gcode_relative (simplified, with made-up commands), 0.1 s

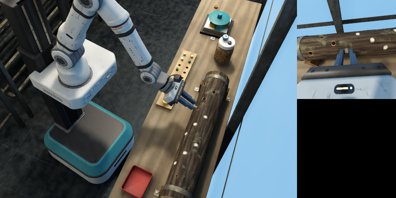R 628 101 125, 82 17 -55, 20 -98 -1, 18. Base. Camera 839 -567 1161, -30 47 -83, 84 54 0

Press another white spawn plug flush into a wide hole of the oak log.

G4 P0
